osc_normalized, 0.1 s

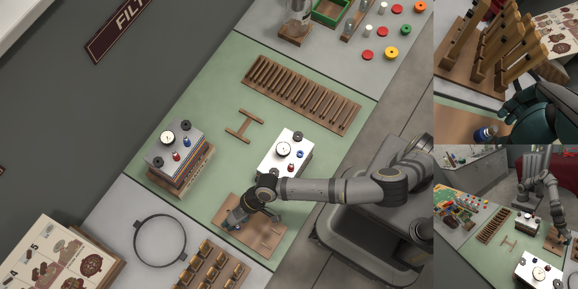R 430 460 851, 0 0 -100, 51 86 0, 28, tips 13 19 105, 18 59 106, 3 60 106. Base. Camera 220 682 2215, 28 -28 -92, -83 -56 -8

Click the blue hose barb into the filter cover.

[-0.001, 0.000, -0.051, 0.000, 0.000, 0.007, 0.30, 0.000, 0.000, 0.000, 0.000, 0.000, 0.000, 0.000, 0.000, 0.000, 0.000, 0.000, 0.000]
